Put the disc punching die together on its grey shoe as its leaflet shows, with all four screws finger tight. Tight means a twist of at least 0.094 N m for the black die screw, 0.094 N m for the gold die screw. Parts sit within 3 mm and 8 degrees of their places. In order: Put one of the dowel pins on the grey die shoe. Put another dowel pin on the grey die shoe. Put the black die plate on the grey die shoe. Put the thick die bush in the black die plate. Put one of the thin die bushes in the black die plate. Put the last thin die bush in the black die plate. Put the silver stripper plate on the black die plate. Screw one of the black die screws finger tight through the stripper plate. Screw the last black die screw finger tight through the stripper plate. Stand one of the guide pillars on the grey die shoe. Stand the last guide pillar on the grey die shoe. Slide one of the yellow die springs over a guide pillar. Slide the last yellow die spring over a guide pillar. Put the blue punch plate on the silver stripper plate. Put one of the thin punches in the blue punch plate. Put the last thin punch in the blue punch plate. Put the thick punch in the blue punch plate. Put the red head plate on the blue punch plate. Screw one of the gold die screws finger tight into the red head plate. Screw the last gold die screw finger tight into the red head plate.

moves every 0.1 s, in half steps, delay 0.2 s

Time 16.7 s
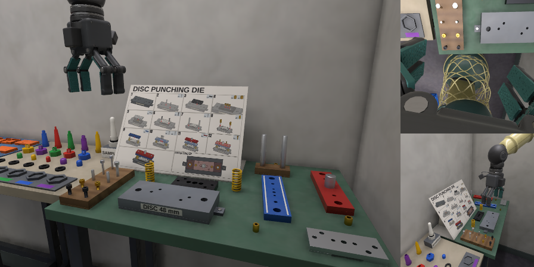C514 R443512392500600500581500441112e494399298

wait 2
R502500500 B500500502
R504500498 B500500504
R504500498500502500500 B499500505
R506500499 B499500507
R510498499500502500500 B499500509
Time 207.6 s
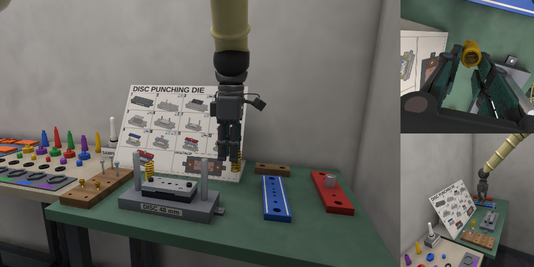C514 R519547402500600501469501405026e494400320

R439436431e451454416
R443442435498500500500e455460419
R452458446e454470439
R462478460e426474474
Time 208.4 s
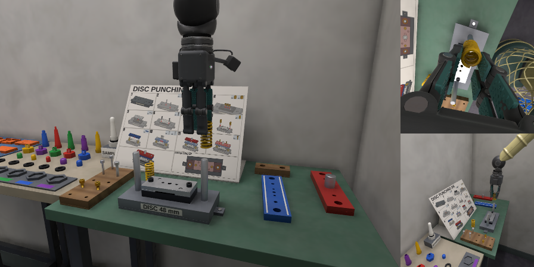C514 R499528381501600500469501405026e472387300

hold
hold
hold
hold
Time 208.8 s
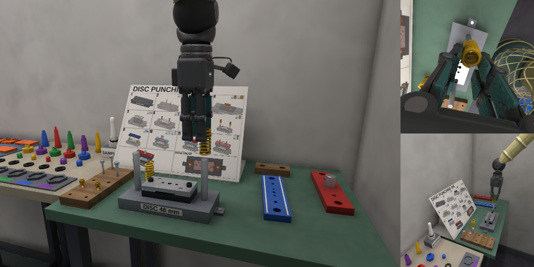C514 R499531381500600500469500405026e473387301

R498500500
R498504502502500500500
R500506502
R502508502
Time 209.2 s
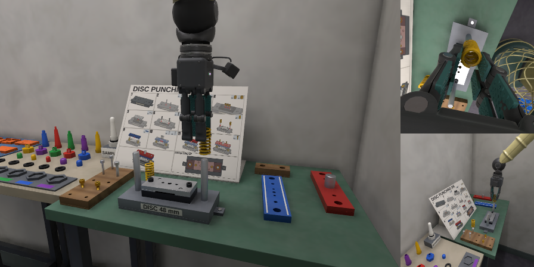C514 R499531381501600500469500405026e473387301

R500508500
R498510500
R498510500
R500510500
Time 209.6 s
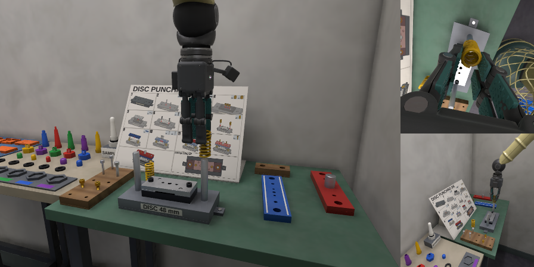C514 R499533381500600501469501405026e474388302

R500508500
R500508500
R498508500
hold
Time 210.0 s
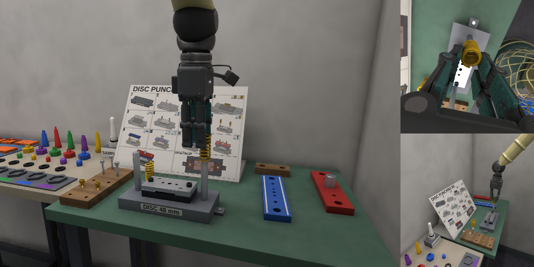C514 R499535381500600501469501405026e474388304

hold
hold
R500510500
R500526500
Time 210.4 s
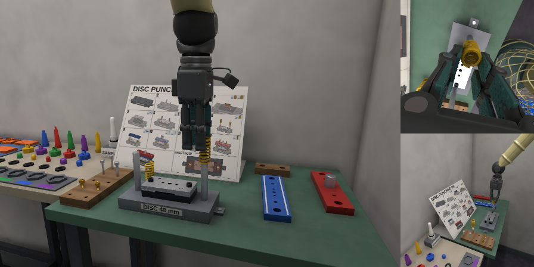C514 R499536381500600501469501405026e474388305

R500544500
R500558500
R498564500
R498562500502500502500e527524545
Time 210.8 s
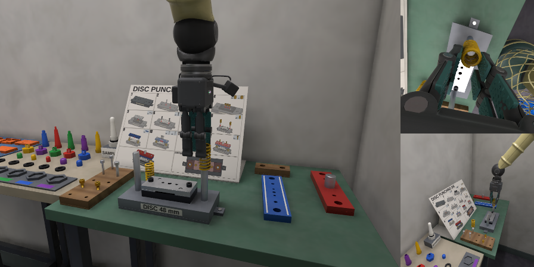C514 R499543381500600501469501405026e476391312

R500550500e526522535
R500538500e517518530
R498522500e506510519
R498510500e503504512
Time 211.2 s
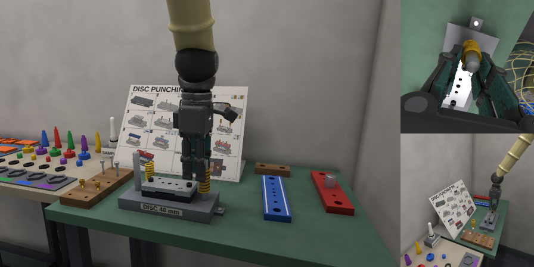C514 R499555381499600501469501405026e480395319

R500504498e502502504
Re500502500
hold
hold
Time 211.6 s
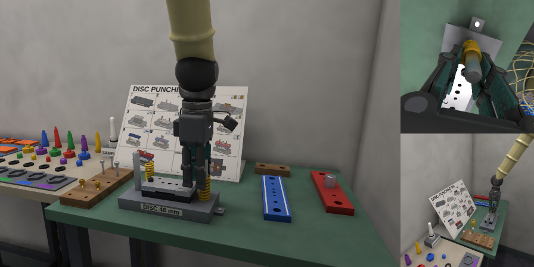C514 R499558381499600501469501405026e481397322

R500500500500500500513
hold
hold
R498500500
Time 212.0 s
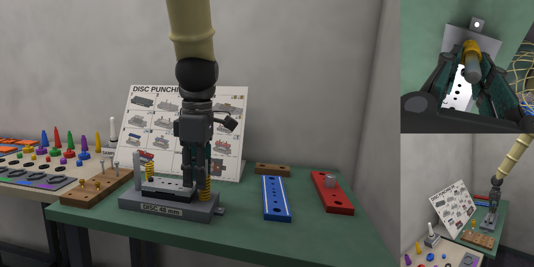C514 R499558381500600501469501405032e481397322

hold
hold
hold
R500488500
R500474500
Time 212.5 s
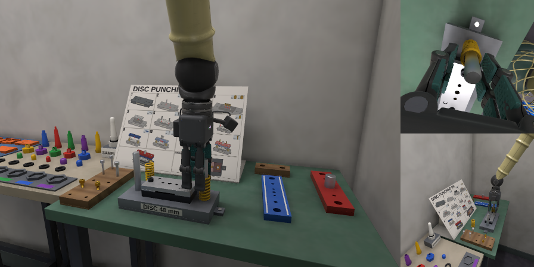C514 R499558381500600501469501405039e481397322

R498456500
R498442500e487476452
R500436500e488476446
R500438500e485478450
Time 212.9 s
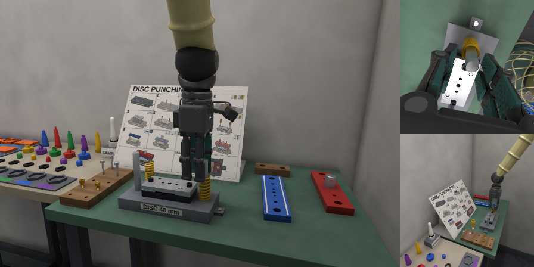C514 R499551381500600502469501405039e479394318

R496446504e484484462
R489460511498500500506e484488478
R477482524e483498504
R466506537e480506532
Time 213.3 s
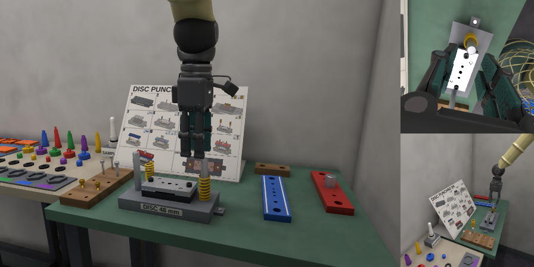C514 R498538382500600502469501405043e475389306

R452524553e476514556
R439532566e470520571
R432534571e466524575
R430534571500500500500e462528574
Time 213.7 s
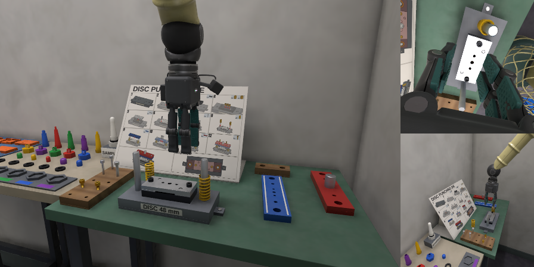C514 R490541391500600501469501405045e471391313

R430536573e462532572
R432536571500500500500e462532568
R439532566e465530561
R446526556e472528551
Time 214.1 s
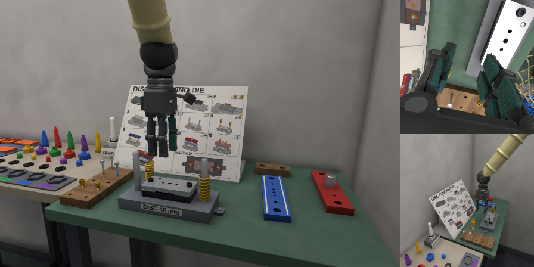C514 R474549409501600500469500405045e460399333

R461524540e480522538
R480520522502500500500e491516523
R491512509e499508512
R496508502e501504506
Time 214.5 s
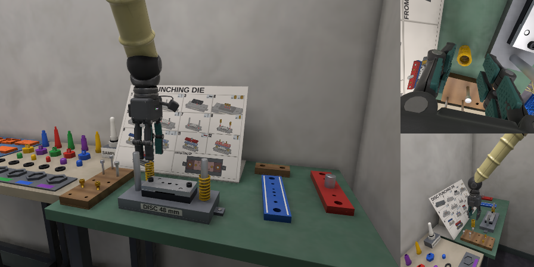C514 R466554418501600500469500405045e456403341

hold
hold
hold
hold
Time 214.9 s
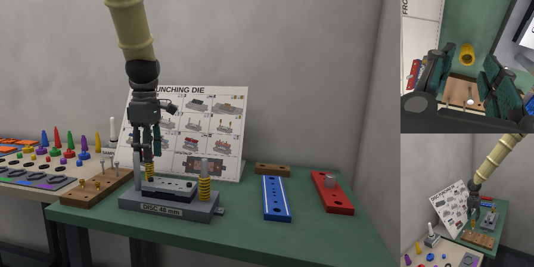C514 R465556418501600500469500405045e455404343

hold
R502508502
R502516502
R502528502
R500534500
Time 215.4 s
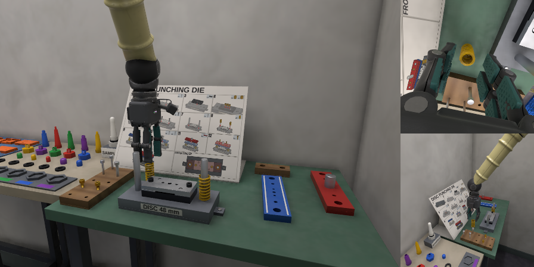C514 R466557418501600500469501405045e456405344

R500532498
R500522500
R498514500
R498508500
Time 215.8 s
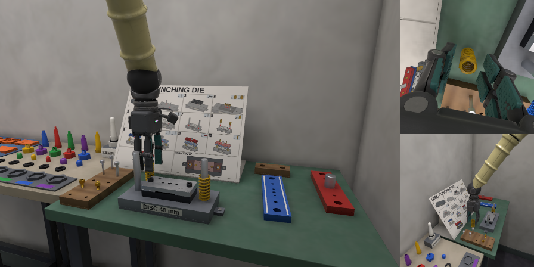C514 R466563419501600500469500405045e456408348

hold
hold
hold
R500500500500500500460
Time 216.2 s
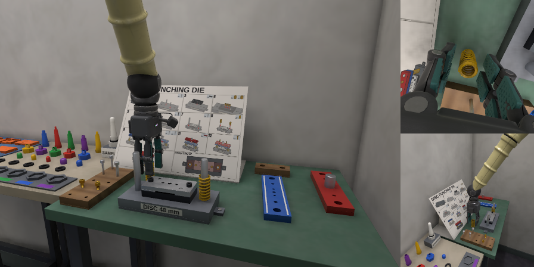C514 R466565419501600500469501405045e456409350

R500500500500500500460
R500500500500500500460
R500498500500500500474
hold
hold
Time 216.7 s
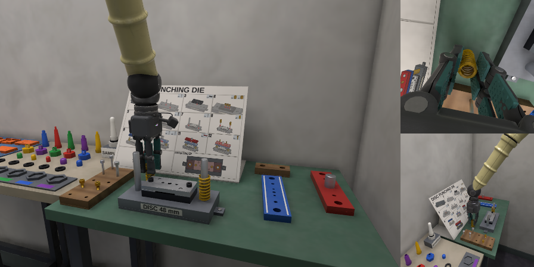C514 R466565419501600500469501405024e456409350

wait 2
R498488500
R500470498
R500444498
R498422498e498464447
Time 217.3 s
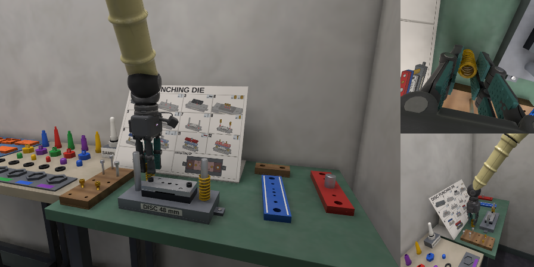C514 R466564419501600500469500405023e456408349

R497408488e497456435
R499408474e494454427
R497414453e493452417
R493428433500500500500e492454409
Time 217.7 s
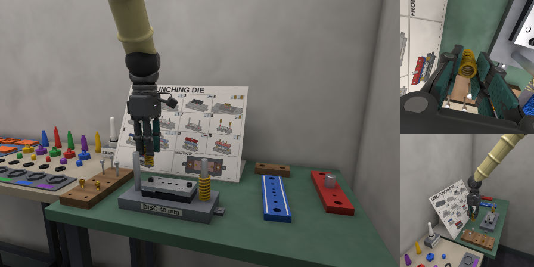C514 R466549417501600501469501405023e455401338

R491436421e491454402
R491446421e492462407
R493464433e494472427
R495484451500500500500e497484453
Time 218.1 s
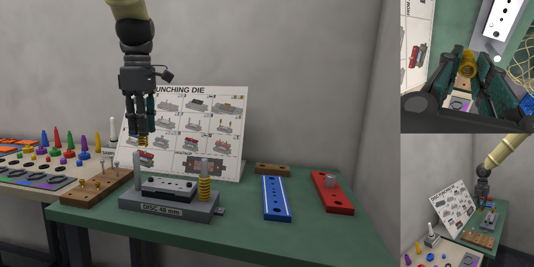C514 R464531402501600502469502405023e453388313

R497504474
R498518486
R500518496498500500500
R500512500
